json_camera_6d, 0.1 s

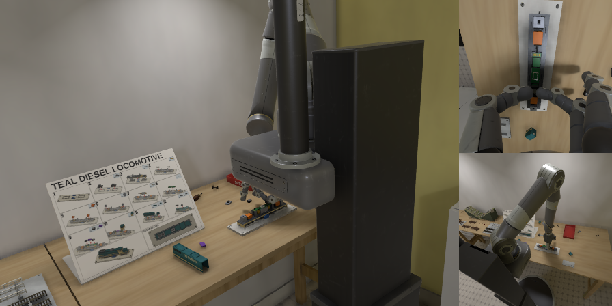R 133 166 1265, 11 96 26, -61 -14 78, 4, tips 0 -16 158, 30 97 176, 0 11 161, -30 98 175. Base. Camera 596, -9 -95 -29
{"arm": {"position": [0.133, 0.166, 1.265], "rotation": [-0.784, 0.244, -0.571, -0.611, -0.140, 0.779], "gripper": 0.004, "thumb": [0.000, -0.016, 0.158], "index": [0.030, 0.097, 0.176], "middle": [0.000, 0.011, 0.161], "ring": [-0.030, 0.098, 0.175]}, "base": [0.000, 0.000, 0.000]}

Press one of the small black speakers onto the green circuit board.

{"arm": {"position": [0.133, 0.170, 1.267], "rotation": [-0.789, 0.247, -0.563, -0.605, -0.150, 0.782], "gripper": 0.000, "thumb": [0.000, -0.010, 0.155], "index": [0.030, 0.097, 0.176], "middle": [0.000, 0.001, 0.155], "ring": [-0.030, 0.098, 0.176]}, "base": [0.000, 0.000, 0.000]}
